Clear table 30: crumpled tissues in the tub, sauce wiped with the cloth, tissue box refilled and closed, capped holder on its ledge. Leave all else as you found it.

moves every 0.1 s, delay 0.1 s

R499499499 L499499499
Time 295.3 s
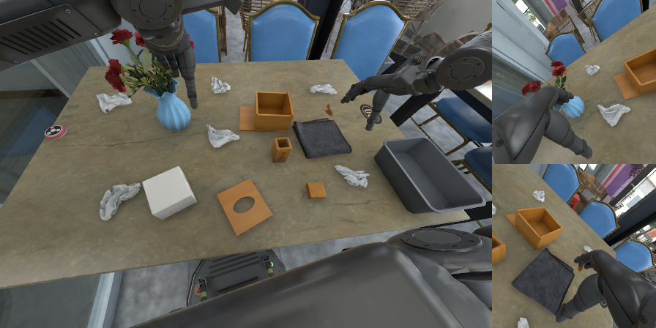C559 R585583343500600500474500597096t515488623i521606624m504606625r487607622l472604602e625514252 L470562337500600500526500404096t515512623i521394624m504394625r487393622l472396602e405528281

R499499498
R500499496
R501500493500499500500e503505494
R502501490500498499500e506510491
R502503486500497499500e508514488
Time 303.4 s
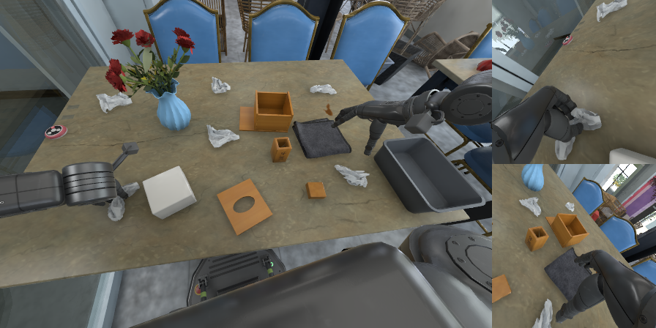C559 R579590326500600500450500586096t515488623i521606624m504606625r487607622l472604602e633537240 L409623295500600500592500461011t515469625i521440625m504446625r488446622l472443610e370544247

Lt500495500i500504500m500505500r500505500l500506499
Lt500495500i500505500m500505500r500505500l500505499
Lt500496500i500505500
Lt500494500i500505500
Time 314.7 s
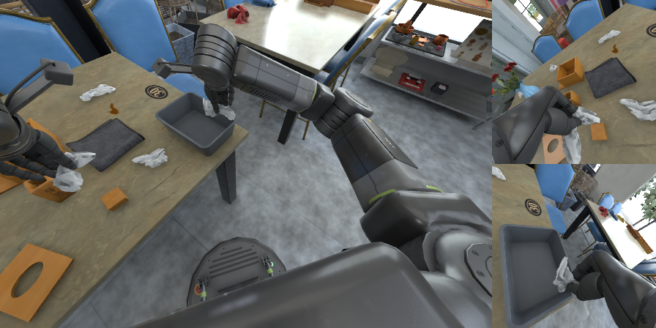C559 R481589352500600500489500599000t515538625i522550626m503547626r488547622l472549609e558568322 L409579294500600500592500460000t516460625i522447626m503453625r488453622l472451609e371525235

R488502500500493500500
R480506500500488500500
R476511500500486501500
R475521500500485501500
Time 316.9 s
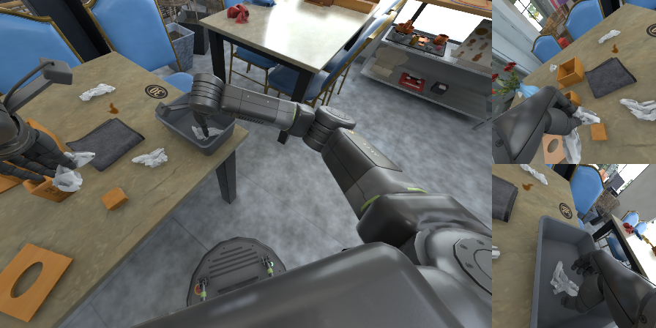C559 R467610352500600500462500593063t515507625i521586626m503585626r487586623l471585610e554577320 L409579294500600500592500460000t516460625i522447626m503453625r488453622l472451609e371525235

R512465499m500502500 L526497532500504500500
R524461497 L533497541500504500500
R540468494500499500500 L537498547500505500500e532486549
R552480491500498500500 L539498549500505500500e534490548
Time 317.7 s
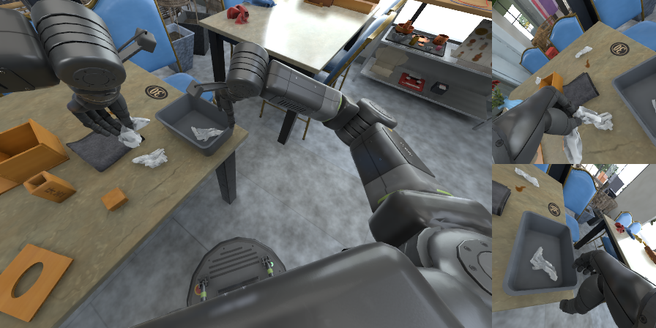C559 R491594348499600501461499592068t515505625i521588626m504588626r488589622l472589609e576572318 L432579324500600499587500450000t516460625i522447626m503453625r488453622l472451609e391519265

R560494490500498500500e559493473 L537511548501505500500
R559494490e559488468 L536514547501506500500
R559493489500498500500 L534518546501506500500
R558494489 L532522544501505500500
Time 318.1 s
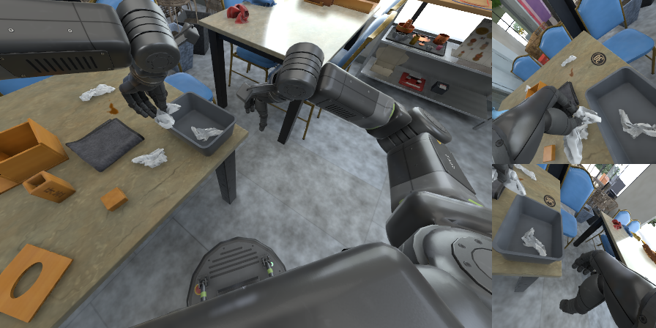C559 R514592344499600500458499591068t515505625i521588626m504588626r488589622l472589609e598569307 L446583342500600499583500445000t516460625i522447626m503453625r488453622l472451609e407522279

R558494490499498499500 L528528539501504500500
R557494490499498499500 L523535532501504500500
R555494490 L515541522
R550494490500499500500 L508543513e516526510
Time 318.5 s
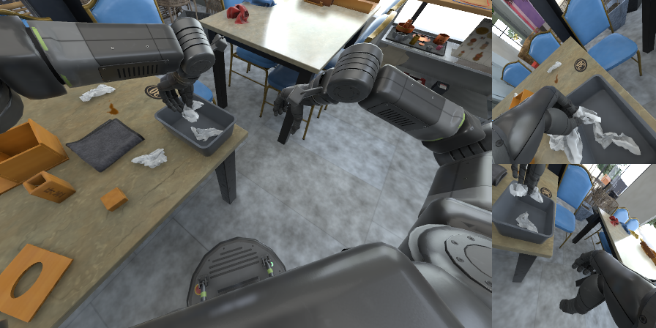C559 R536591340500600500456500590068t515505625i521588626m504588626r488589622l472589609e618562290 L458594358500600499580500440000t516460625i522447626m503453625r488453622l472451609e421531289

R541495491500499500500 L502540505e509521506
R531496493500499500500 L499532501
R518497497 L498519499
L499507499
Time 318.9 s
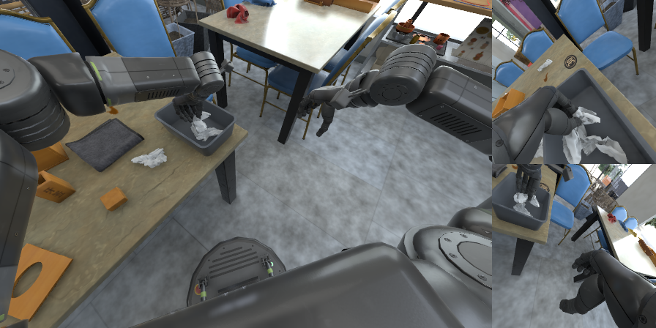C560 R553589337500600500455500589068t515505625i521588626m504588626r488589622l472589609e629552272 L460609362500600499579500439000t516460625i522447626m503453625r488453622l472451609e426540292

hold
hold
hold
hold
R499498498
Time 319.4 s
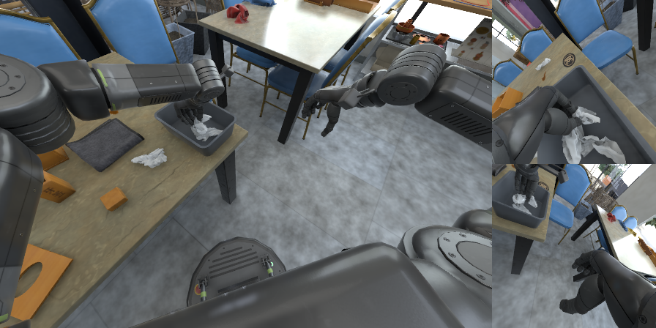C560 R555589337500600500455500589068t515505625i521588626m504588626r488589622l472589609e629551270 L460611362500600500579500439000t516460625i522447626m503453625r488453622l472451609e426541292

R497498498 L498498498
R497499498 L497498498
hold
hold
hold
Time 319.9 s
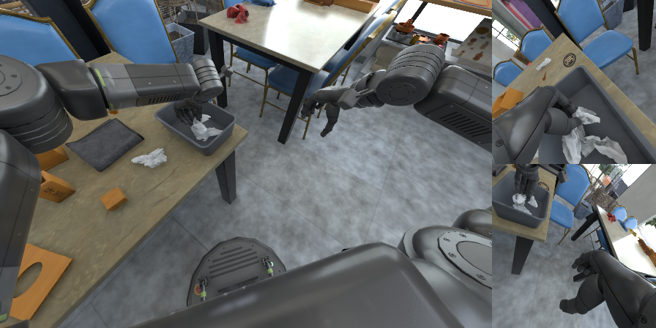C560 R554589337500600500455500589068t515505625i521588626m504588626r488589622l472589609e629551270 L460611361500600500579500439000t516460625i522447626m503453625r488453622l472451609e425541292

Lt504464481i497521490m502508495r500499500l500499501
L500498499t501484493i499505498m501494500r499491501l495489503
L500497499t499517501i499480501m500476502r498473503l497474503
Lt499532500i500468499m499463501r498464500l501464499
L499497499t499539500i499464498m500470499r500473499l503476499
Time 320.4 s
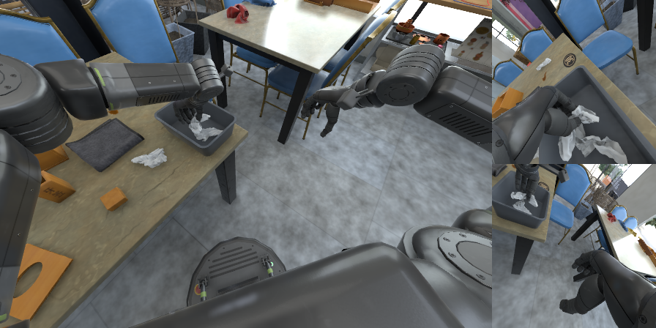C560 R554589337500600500455500589068t515505625i521588626m504588626r488589622l472589609e629551270 L460610361500600500579500439010t516464624i521439627m504438627r486436624l468433612e425541292

L499495499t499524499i499480498m501486498r502487498l502486498
L499486498i499493499m500492498r502492499l502493498
L498474497500501500500t500502500
L493462492500503500500m500496500r500496499
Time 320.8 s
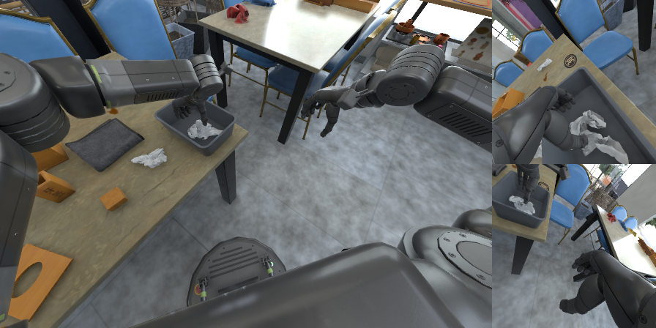C560 R554589337500600500455500589068t515505625i521588626m504588626r488589622l472589609e629551270 L460607361500600500579500439067t515495624i521411625m504414625r488414622l472412610e425540291

L486456485500506500500e477470486
L476458475500510500500
L468465467500513500500
L462483460500516499500
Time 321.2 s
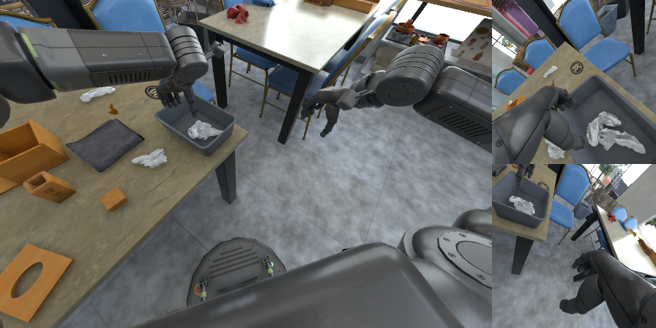C559 R554589337500600500455500589068t515505625i521588626m504588626r488589622l472589609e629551270 L453592355499600500573501432069t515495625i521411625m504412625r487411621l473411609e416530287

L460499459500517499500
L460515459500518500500e444505459
L462524461500518500500e451509459
L467530465500517500500
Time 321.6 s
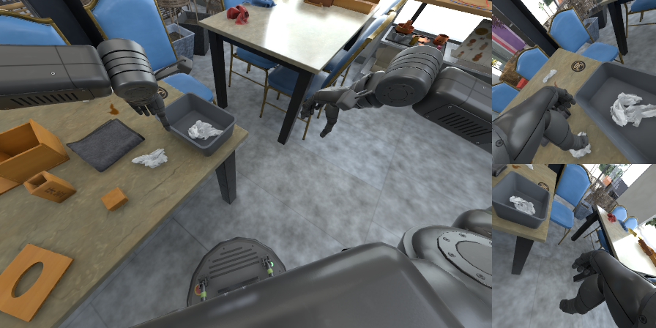C559 R554589337500600500455500589068t515505625i521588626m504588626r488589622l472589609e630552271 L439593341500600501556501417069t515495625i521411625m504412625r487411621l473411609e394528273

L471532469499515500500
L477528475499511500500
L483521481500508500500
L490511489
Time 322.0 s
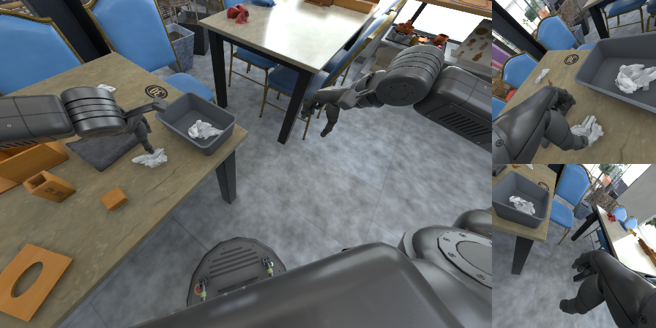C559 R554589337500600500455500589068t515505625i521588626m504588626r488589622l472589609e630551271 L428604330500600500540500408069t515495625i521411625m504412625r487411621l473411609e380533259

L496505495500502500500
hold
hold
hold
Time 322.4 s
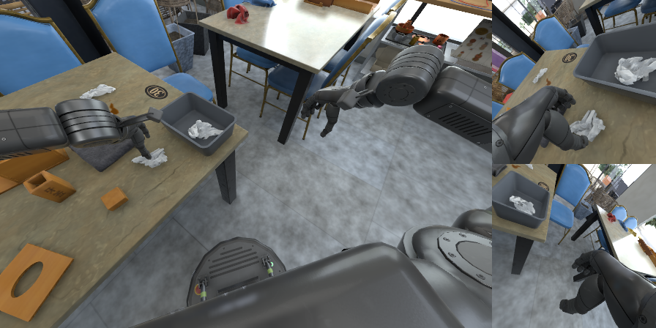C559 R554589337500600500455500589068t515505625i521588626m504588626r488589622l472589609e630551271 L427607328500600500537500407069t515495625i521411625m504412625r487411621l473411609e377536256

hold
L499508499t500497500i500503500m500503500r500503500l500501500
L499518499t500495500i500505500m500505500r500505500l500503500e502507505
L499529499500499500500i500505500m500505500r500505500l500502500e502512507
L499532499t500496500i500505500m500505500r500505500l499499499e503515508
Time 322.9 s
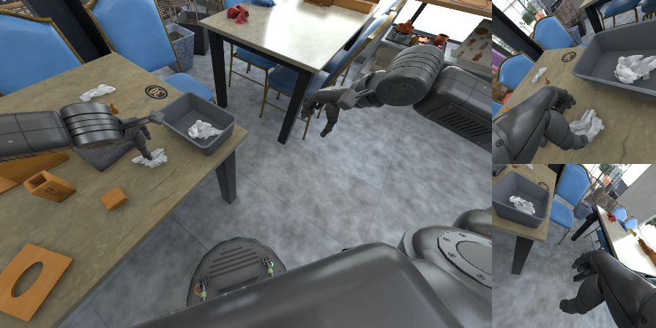C559 R554589337500600500455500589068t515505625i521588626m504588626r488589622l472589609e630551271 L427610328500600500537500407064t515493625i521414625m504414625r487414621l473415610e377537257

L499530499t500496500i500505500m500505500r500505500l499497498
L500524499t500496500i500505500m500505500r500505500l499497498
L500513499t500496500i500505500m500505500r500505500l499492498
Lt500496500i500505500m500505500r500505500
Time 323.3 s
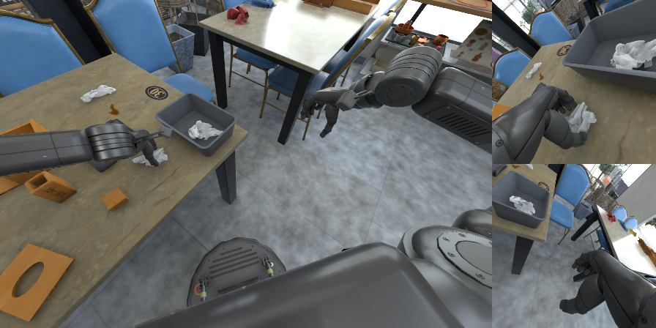C559 R554589337500600500455500589068t515505625i521588626m504588626r488589622l472589609e630552271 L427622328500600500538500407053t515488625i521420625m504420625r487420621l474417611e378543260

Lt500496500i500505500m500505500r500505500
Lt500496500i500505500m500505500r500505500
Lt500496500i500505500m500505500r500505500
Lt500496500i500505500m500505500r500505500
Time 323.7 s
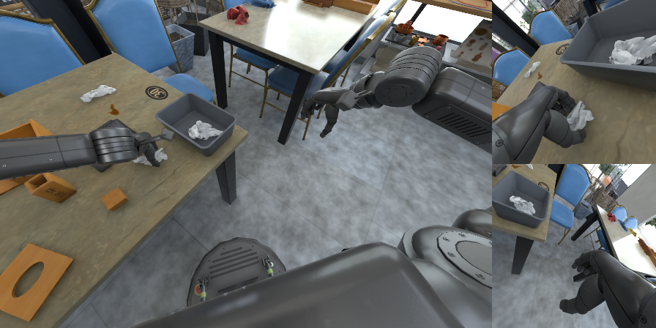C559 R554589337500600500455500589068t515505625i521588626m504588626r488589622l472589609e630552271 L427623328500600500538500407042t515483625i521426625m504427625r487426621l472410609e378544260

Lt500496500i500505500m500505500r500505500
Lt500496500i500505500m500505500r500505500
Lt499496500i500505500m500505500r500505500
Lt499496500i500505500m500505500r500505500
